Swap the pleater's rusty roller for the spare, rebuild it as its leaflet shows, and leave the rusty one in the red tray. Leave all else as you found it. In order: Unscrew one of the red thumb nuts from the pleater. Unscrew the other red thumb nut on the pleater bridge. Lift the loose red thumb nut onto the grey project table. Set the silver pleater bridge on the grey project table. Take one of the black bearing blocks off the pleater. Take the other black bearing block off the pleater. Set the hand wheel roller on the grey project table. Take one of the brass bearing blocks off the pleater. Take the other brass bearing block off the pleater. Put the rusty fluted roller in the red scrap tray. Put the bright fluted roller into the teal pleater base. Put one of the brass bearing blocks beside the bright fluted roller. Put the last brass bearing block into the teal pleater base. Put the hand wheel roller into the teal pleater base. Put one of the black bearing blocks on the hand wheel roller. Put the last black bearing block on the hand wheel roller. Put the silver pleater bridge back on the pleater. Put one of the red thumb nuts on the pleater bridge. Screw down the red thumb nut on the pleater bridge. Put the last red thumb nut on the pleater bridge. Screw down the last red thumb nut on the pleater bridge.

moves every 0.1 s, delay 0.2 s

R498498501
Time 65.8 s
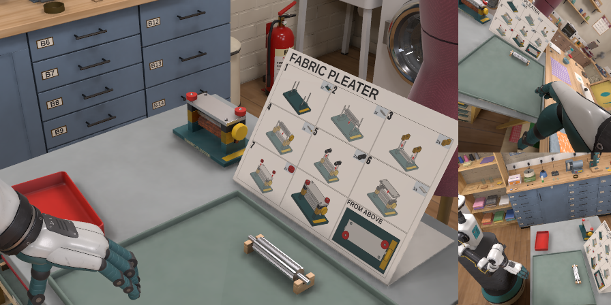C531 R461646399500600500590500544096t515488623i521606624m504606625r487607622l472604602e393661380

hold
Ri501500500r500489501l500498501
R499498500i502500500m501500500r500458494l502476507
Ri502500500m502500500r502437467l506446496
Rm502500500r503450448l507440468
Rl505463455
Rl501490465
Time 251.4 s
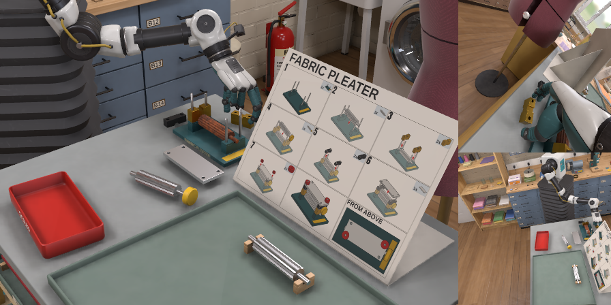C531 R512688601496600493576499434069t515505625i524588626m506588625r490541563l478539558e415649626

R494454499500492500500r500500502l501500501
R492462497500490500500l501500501
R491474497500489500500r500499501
R490485497499487501500r500499501
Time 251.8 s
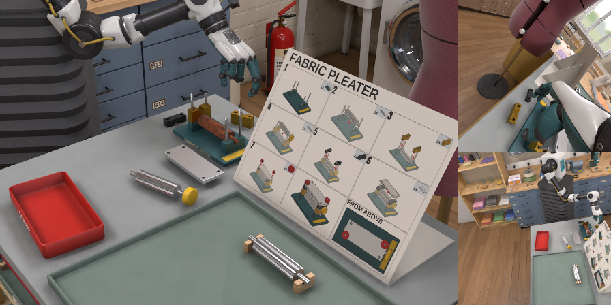C531 R510668600497600493582498442070t515504625i524589626m506589625r490541565l479539559e416648625

R487493496499483501500
R482497493500476500500
R476499491500468500500
R473499489500464500500
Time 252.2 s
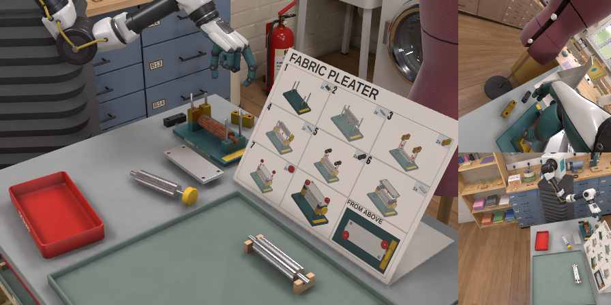C531 R505664599498600492592499461070t515504625i524589626m506589625r490540566l479539559e414650621

R473498489500464500500
R475498491501466500500
R478498493501470500500
R482499495501475500500
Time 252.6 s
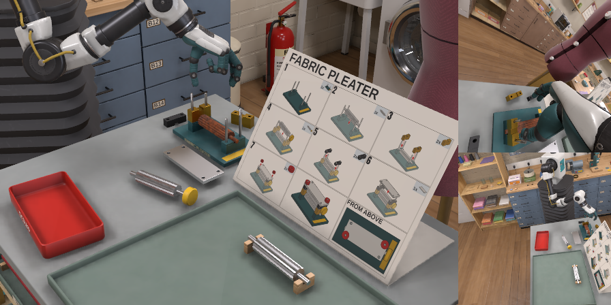C531 R495664593503600491599499511070t515504625i524589626m506589625r490540566l479539559e401652598

R487499497501481500500
R491506498501487500500
R495517499501493500500
R498527499
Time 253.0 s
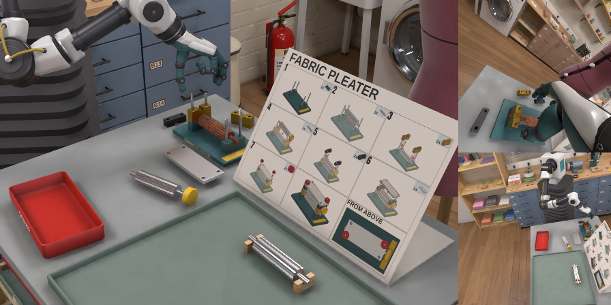C531 R488665591506600493589498546070t515504625i524589626m506589625r490540566l479539559e390643572

R500532500
R500530501
R500522501
R500512501
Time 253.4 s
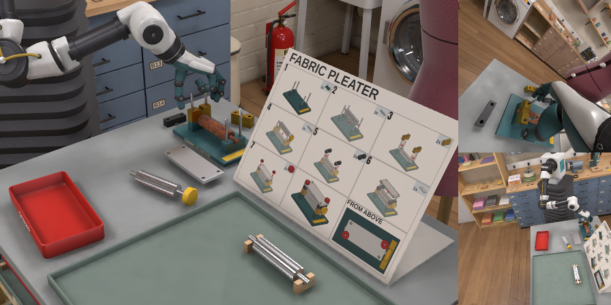C531 R487678590505600494588498548070t515504625i524589626m506589625r490540566l479539559e386646576

R499504501499500500500
hold
hold
R500499501
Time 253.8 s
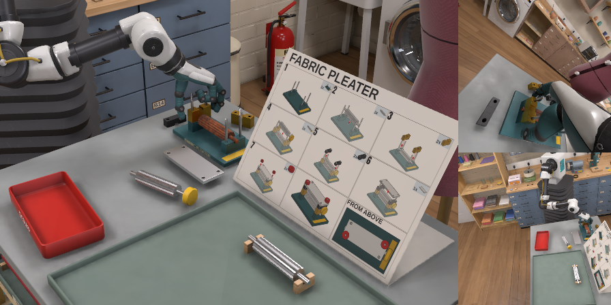C531 R487682590506600493588498548070t515504625i524589626m506589625r490540566l479539559e386647578

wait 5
R501499501
hold
hold
R500498501
hold
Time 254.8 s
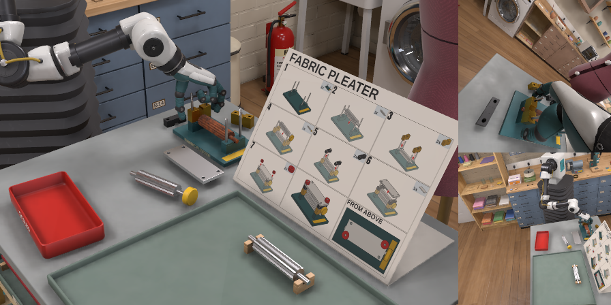C531 R487682590505600493588498548070t515504625i524589626m506589625r490540566l479539559e386647579

Rt500504500i500497500m500495500
Rt500511500i500490500m500488500
Ri500490500m500488500
Rt499509500i500491500m500495500
Rt499503500i500502500m500498500
Rt500503499i499498499m500497499
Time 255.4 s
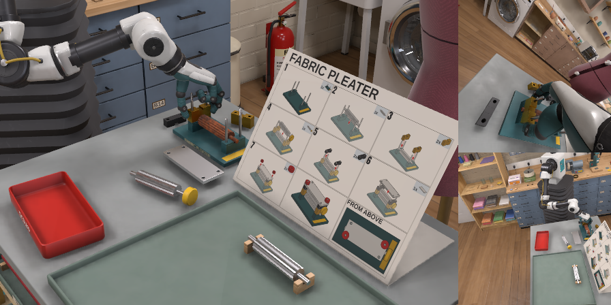C531 R487682590506600493588498548051t515514625i524582626m506577625r490540566l479539559e386647578

Rt501517497i499491498m500490497r500501498l500500498
Rt503529493i499483497m500485495r500500497
Rt503532492i499481498m499487496r500500497l501500497
Rt503528493i498479497m499492498r500500497
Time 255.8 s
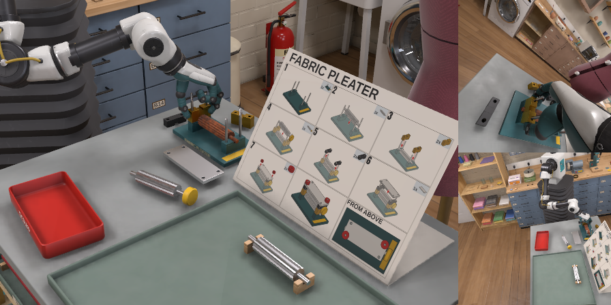C531 R487682590505600493588499548045t515517624i524582625m506571623r490540565l479539558e386647578

R501498502t503521496i498482498m500498501r500500497l501501498
R501497502t502512498i498485499m501504503r500500497l500500498
R501490502t502506499i499489499m501507503r500500497l500500498
R501480502t502504499i499490499m500507502l500500498
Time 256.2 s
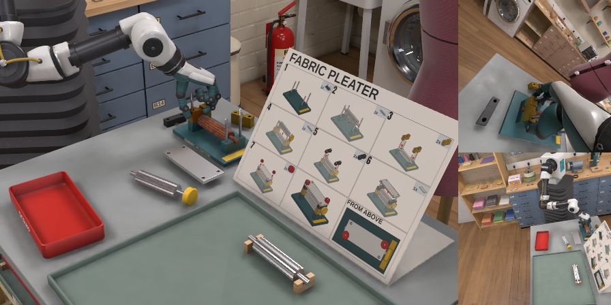C531 R487682590506600493588498548039t514519624i524583625m506562622r490540561l479540555e386647578

R501472502t502504500i499491500r500501498l500501498
R500469501t502504500i499493500m500503501
R499468501t501504500i499494500m500503501r500502500l500501500
R499469501r500501502l500500502
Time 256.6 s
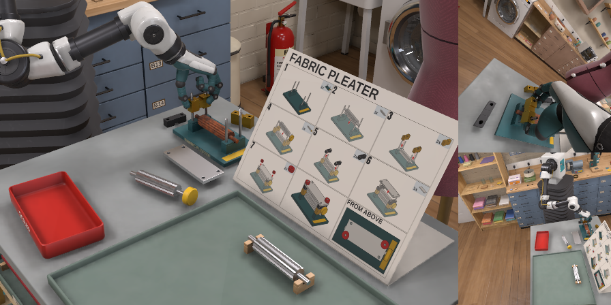C531 R488672591506600493588498548046t516515625i524581626m506569624r490541558l478540553e388644574

R500474501m500501500
R500480501t501508499i499493499m500499499
R500488501t501510499i499492499m500498499r500500499l501500499
Rt501512498i499491499m500497499r500501498l500501498
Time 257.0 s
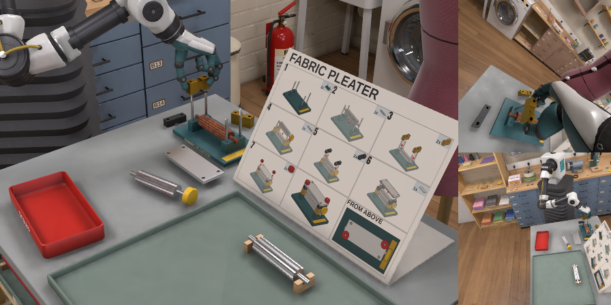C531 R487662590506600493588498548047t516514625i524581626m506571625r490542560l478540554e390641569

Rt501513498r500501497
Rl500501498
Rt501510499i499491499r500501498
Rt501508499i499492499m500501500
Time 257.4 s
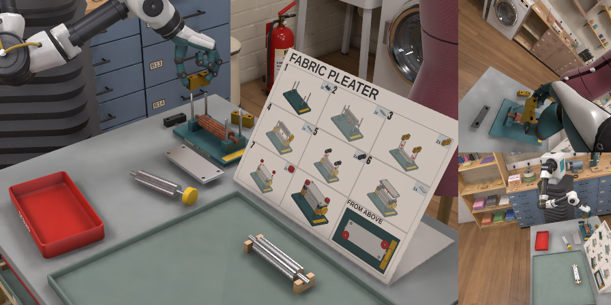C531 R487661590505600493588499548044t516516624i524582626m506568624r490543557l478541552e391639568

Rt501506500m500502501
Rt501505500i499493500r500499501
R500498503l500499501
R501496512t501507499r500499502
R503494521501499500500l501499501
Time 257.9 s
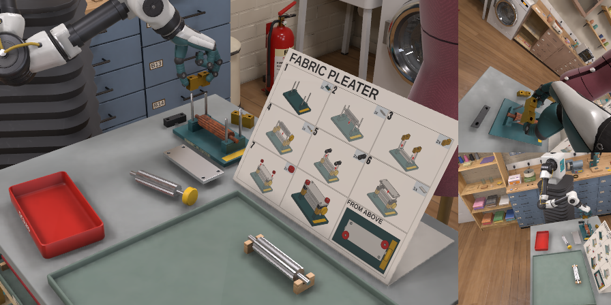C531 R487661590505600493588499548046t516515625i524581626m506569624r490542557l478541552e391640568

R504497527
R504504528t500508499i500492499
R504519529t500509499m500499500r499500499
R504534530501500501500i499492499r499501499l500501499
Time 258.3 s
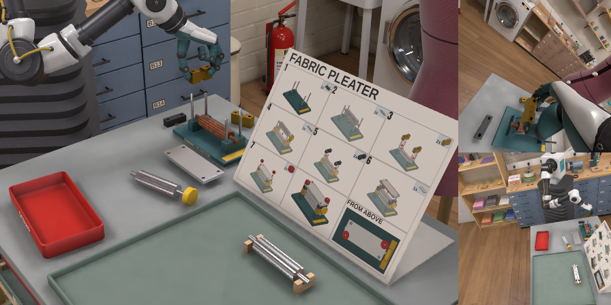C531 R489661600506600494587498548046t516515624i524581626m506570625r490542558l479540553e395648583

R504543530t501509499r500501498
R504544528t502507499i499493499
R502541521m500501500r500499500
R501536513t501506499i499494499r500499501l500499501
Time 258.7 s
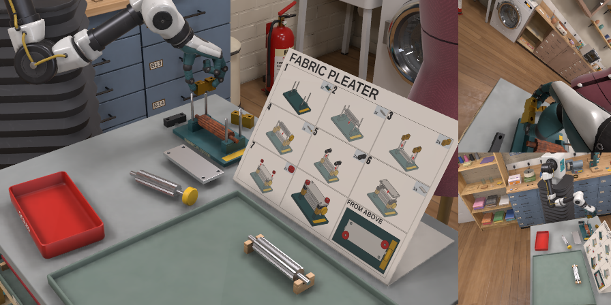C531 R491678613504600495587499548045t515515624i524581626m506569624r490543557l478541552e394656606

R500526506t501506500i499494500r500499502
R499516502t501508500i499493500
R499506500t501510499i499492499m500499499r500501500
R499502501t501508499i500493499r500501499l500501500
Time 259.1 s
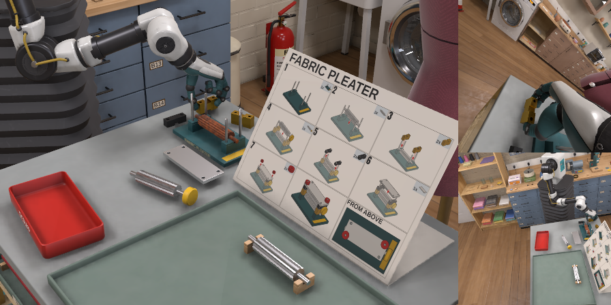C531 R491690616504600495587499548046t516515624i524582626m506570625r490542558l478540553e392657611

Rt500503500i500497500m500500501
Rt500498500i500501500m500502501r500499500l500499500
Rt500496500i500503500m500504500l500499500
Rt500495500i500505500m500506500
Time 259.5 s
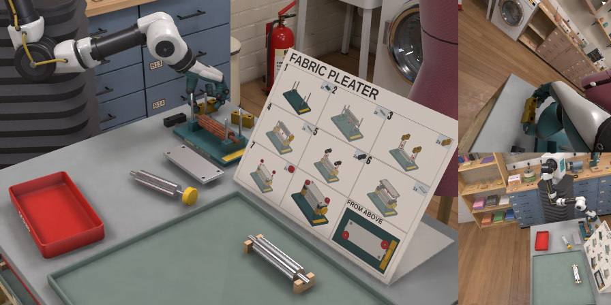C531 R491692616505600495587498548046t515515625i524582626m506569625r490542558l478541553e391657611

Rt500490500i500510500m500517501r500499503l501500502
Rt500493500i500506500m500515501r500499504l501500503
Ri499500500
R500497501i500497500r500500502
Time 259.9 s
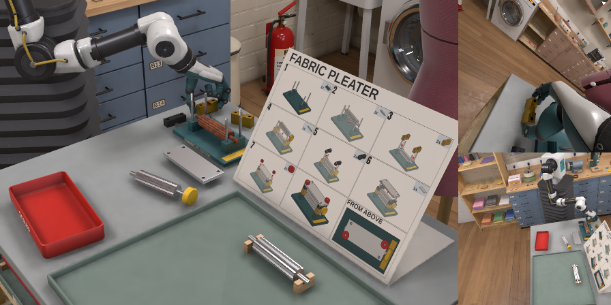C531 R491692616505600495587498548067t515506625i524591626m506585626r490541561l478540554e391657611

R500489501r500500502l500500502
R500477500m500501500r500500502
R500464499r500500502
R500453496t500505500i500496500m500495500r500500503l501499503
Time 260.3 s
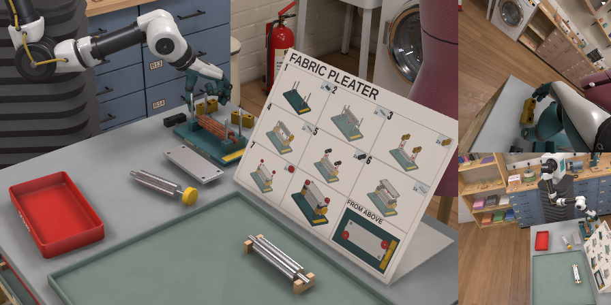C531 R491689616505600495587498548068t515505624i524588626m506588625r490540563l478540557e391657611

R502451488501498501500t500502500i500499500m500499500r500500502
R503455479501497501500t500513500i499494500m500494499r500500499l500499500
R505466472501496501500t500504500i500496500m500495500r499500500l500500501
R505480468502495502500t500504500i500496500
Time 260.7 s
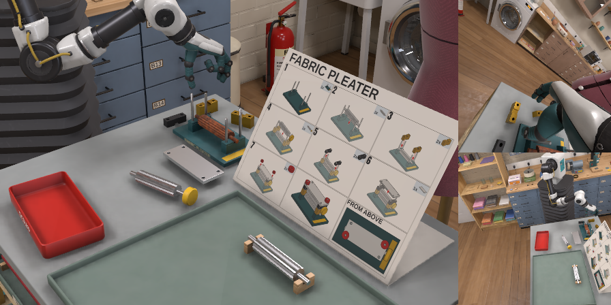C531 R492668610505600496586498550061t515510625i524586626m506585625r490540566l479539559e398654600

R506490461502494502500t500503500i500495500m500495501r500500501l500500501
R507495455502494502500
R508498455502494502500t500505499m500497499l500500499
R507500460501494501500t501519496i499490498m500490497r500500498l501500498
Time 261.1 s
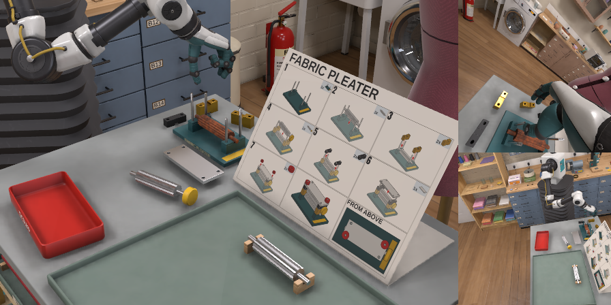C531 R495663594502600498582500557048t515516625i523579626m506578626r490540566l478539560e401642576

R505505471501496500500t499499500i500499500m500500499r500500501l501500500
R503512482501497500500m500503501r500500501
R501525492r500500501l500500501
R500536499
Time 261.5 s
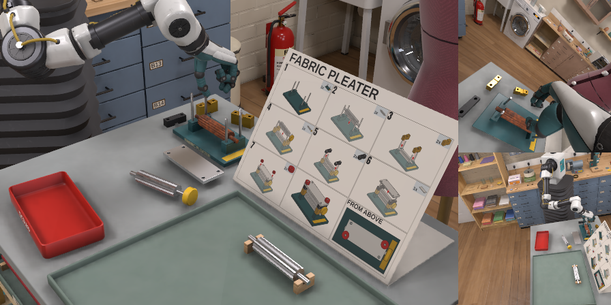C531 R497665581500600500578500562037t515523624i523575625m506574624r490540566l479539559e402635566

R499540501
R499536501
R499527501
R499518501
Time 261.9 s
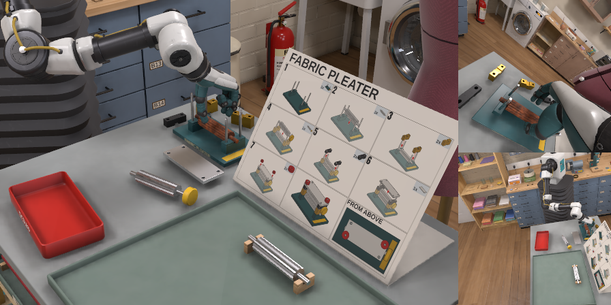C531 R497682579500600501578500563046t514516624i523577626m506577625r490540566l479539560e401639572

R499508501499500500500
hold
hold
hold
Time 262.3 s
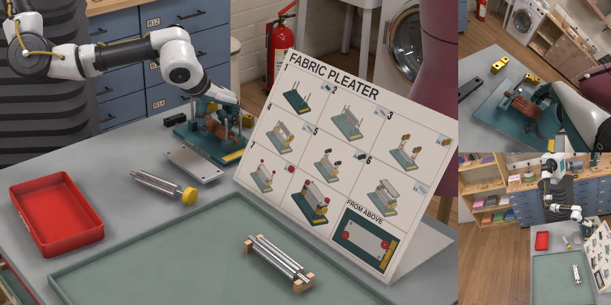C531 R497687579500600500578500563046t514516624i523577626m506577625r490540566l479539560e401641574

hold
R499499501500501500500t501512500i500489500m500489500
Rt501513500i500488500m500488500
R500498501t500512500i500487500m500488500
Rt500504500i500494500
Rt500503499i500497499m500498499
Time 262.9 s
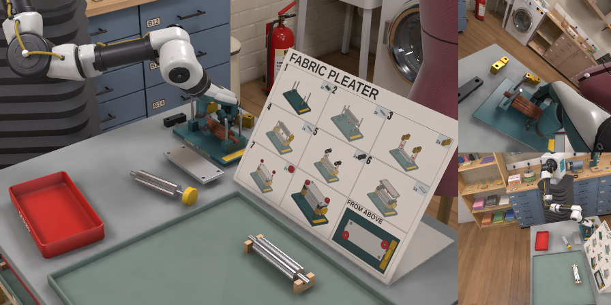C531 R497687579500600500578500562026t515527625i523567626m506567626r490540566l479539560e401641574

Rt501516495i499493497m500493497r500500498l500501498
Rt502526490i498488495m499489494r500500497l501500497
R499498501t503529489i498486495m499487494r500500497l501500497
Ri498485495m499486494r500500497l501500497
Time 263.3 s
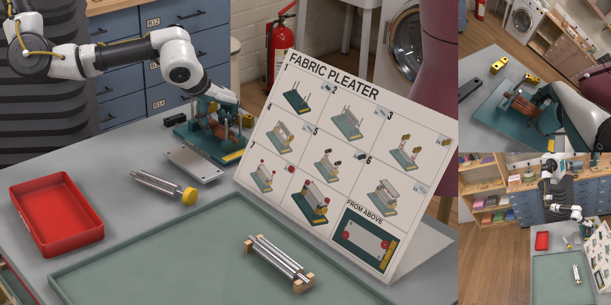C531 R497687579500600500578500562023t515528624i524565625m506565625r490540566l479539559e401641574

Rr500500497
Rr500500497l500500498
Rr500500497l500500498
R499496502
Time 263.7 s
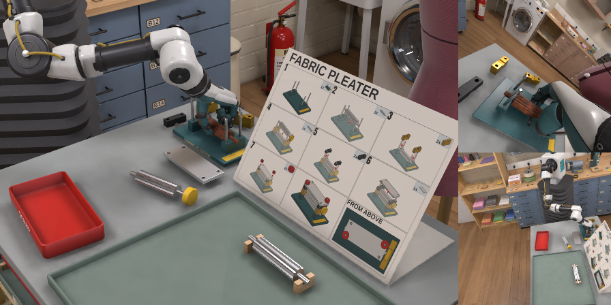C531 R497688579500600500578500562020t515529624i523565625m506565625r490540562l479539555e401641574

R499495502r500501497l500501498
hold
hold
Rr499501499l500501499
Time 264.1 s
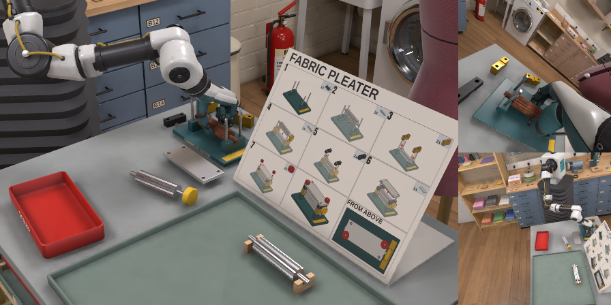C531 R497687580500600500578500563020t515529624i523565625m506565625r490540559l479540553e401641574

hold
R499493501
R499486501r500501499l500501499
R499483501
R499483501
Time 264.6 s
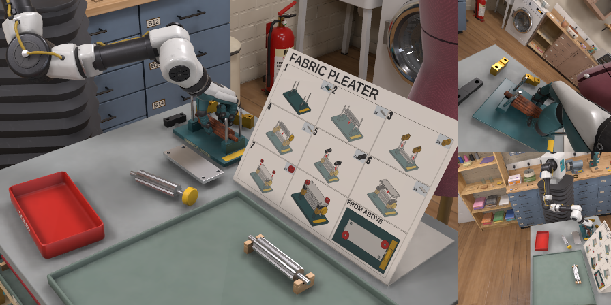C531 R497685580500600500578500563020t515529624i523565625m506565625r490542557l478541551e401641573

R499487501
hold
hold
hold
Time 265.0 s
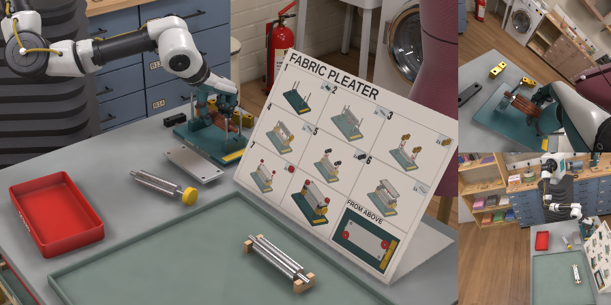C531 R497681580500600500578500562020t515529624i523565625m506565625r490542556l478542551e401639572

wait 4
R499498501
hold
hold
hold
R499486501
R499473501
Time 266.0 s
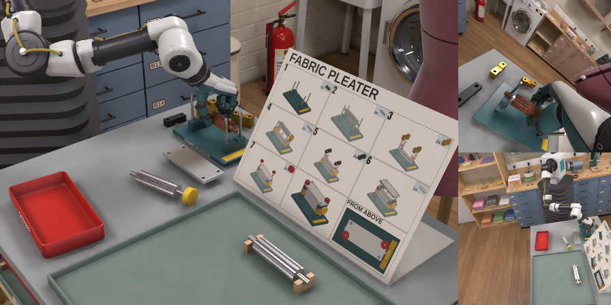C531 R497681579500600500578500562020t515529624i523565625m506565625r490542556l478542551e401639572

R499459500
R500453502
R507459509
R515471517
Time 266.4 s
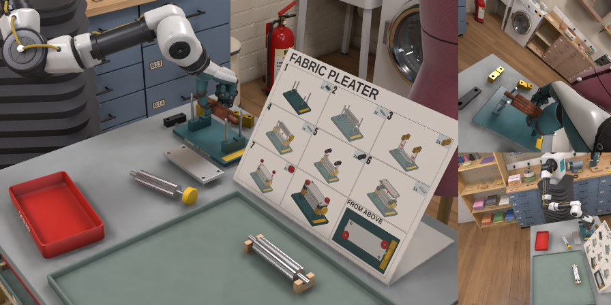C531 R497672579500600500578500562020t515529624i523565625m506565625r490542556l478542551e401636568

R525482528500502500500t502528489m500487495r500501500
R532487535500503500500
R532491537500502500500
R527492531499502500500
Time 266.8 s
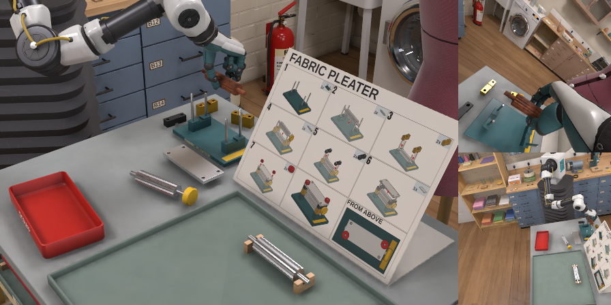C531 R503659586500600500579500562020t515529624i523565625m506565625r490542556l478542551e411637574

R518494522
R510494513
R504496506
hold
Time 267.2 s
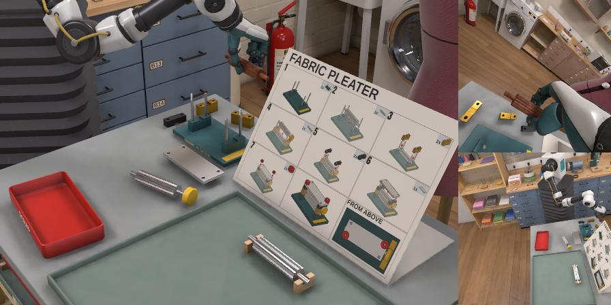C531 R516657599499600500581501559020t515530624i523565625m506565625r490543556l478542551e425638594

hold
hold
hold
B498499500
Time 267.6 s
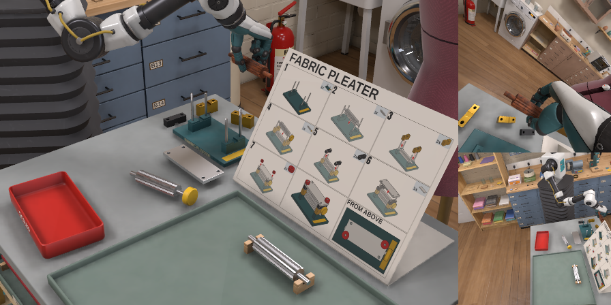C531 R517657600500600500581500559020t515530624i523565625m506565625r490543556l478542551e426638594

B496497500
B493494500
B489491501
B486489501
B483487501
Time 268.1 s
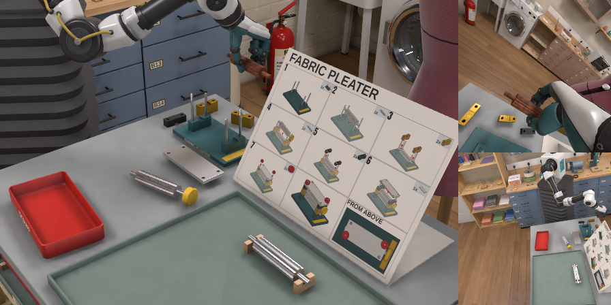C531 R515657599500600500581500559020t515530624i523565625m506565625r490543556l478542551e423638591

B480484501
B478482501
B475480501
B473479501
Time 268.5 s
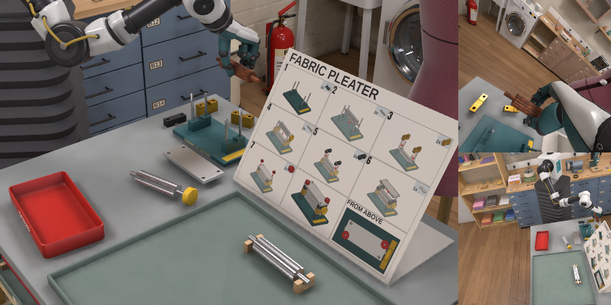C531 R508657593500600500580500559020t515530624i523565625m506565625r490543556l478542551e417638587

R498496501 B471477501
B468475502
B466473502
B464472502
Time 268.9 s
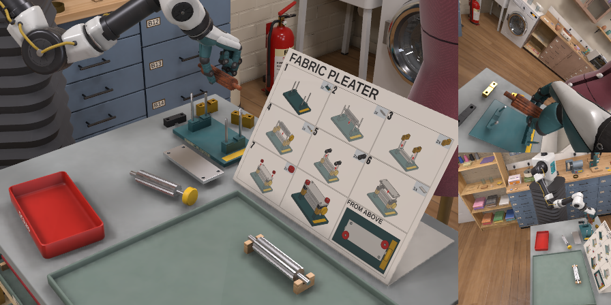C531 R498657583500600500580500560020t515530624i523565625m506565625r490543556l478542551e407638577

B463471502
B462470502
B461469502
B460468502
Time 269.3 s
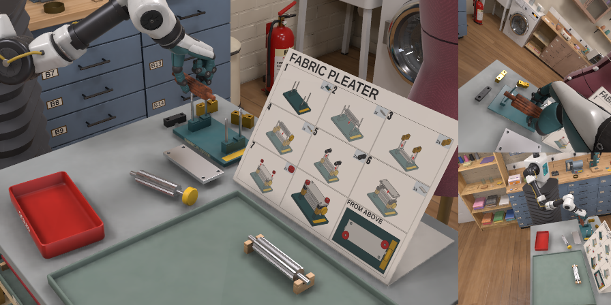C531 R483657571500600500580500560020t515530624i523565625m506565625r490543556l478542551e393638564

B460468502
B460468502
B460468502
B460468502
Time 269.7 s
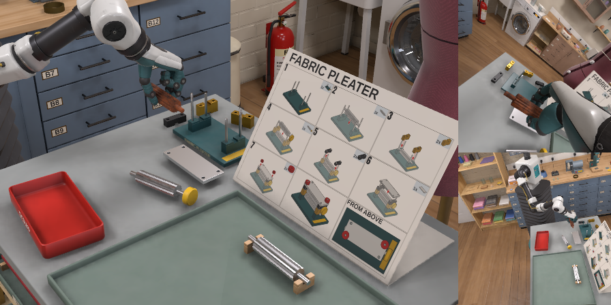C531 R468657556500600500579500561020t515530624i523565625m506565625r490543556l478542551e377638549

B460469502
B461469502
B463470501
B463471501
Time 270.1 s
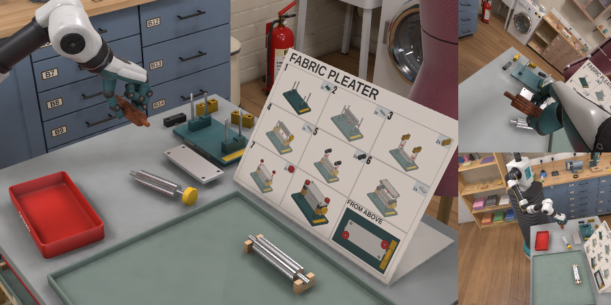C531 R452657542500600500579500561020t515530624i523565625m506565625r490543556l478542551e361638534

B464472502
B466473502
B468475502
Rt504527489m499486494 B471477501
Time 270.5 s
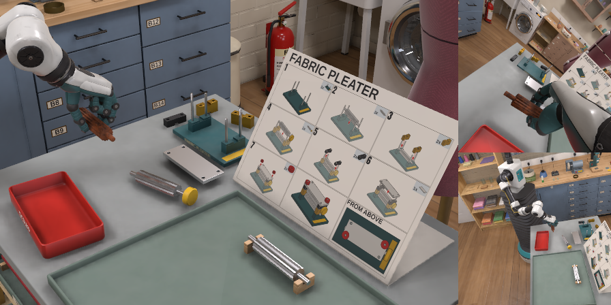C531 R436657527500600500579500562020t515530624i523565625m506565625r490543556l478542551e343638516

B473478501
B475480501
B478483502
B481485501
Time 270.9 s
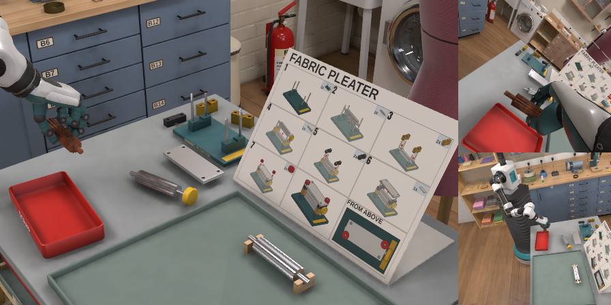C531 R425657517500600500579500562020t516530624i523565625m506565625r490543556l478542551e335638508

B483487501
B486489501
B490491500
B493494500
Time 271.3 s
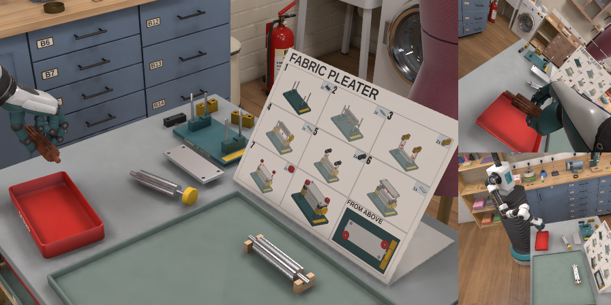C531 R417657509500600500578500562020t516530624i523565625m505565625r490543556l478542551e326638499

B495497500
hold
hold
hold
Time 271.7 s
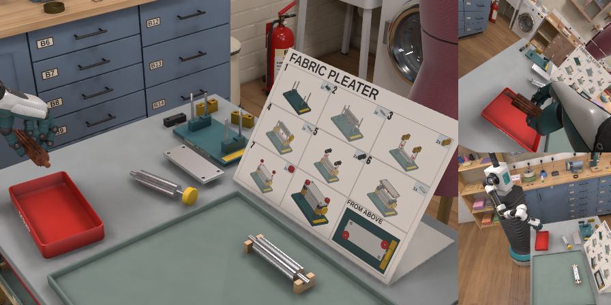C531 R414657506500600500578500562020t516530624i523565625m505565625r490543556l478542551e324638497

hold
Rt502527489m500486494
hold
hold
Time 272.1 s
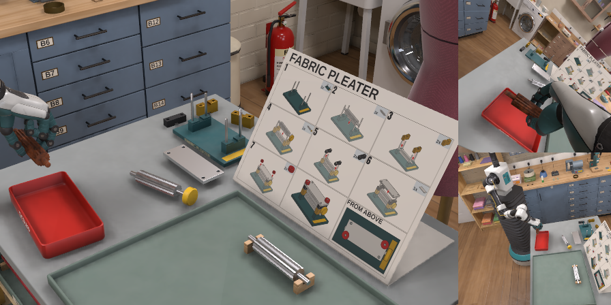C531 R414657507500600500578500562020t516530624i523565625m505565625r490543556l478542551e324638497

hold
hold
R501505501
R503514500
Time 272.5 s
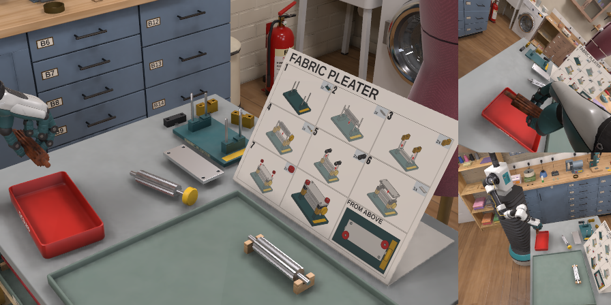C531 R414657507500600500578500562020t516530624i523565625m506565625r490543556l478542551e324638497

R505525499
R507532499
R507532500
R506526500
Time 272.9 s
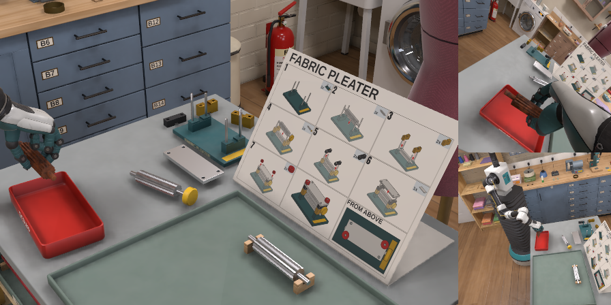C531 R416666506500600500578500562020t516530624i523565625m506565625r490543556l478542551e324639498

R504516500
R501509501
R500502501
hold
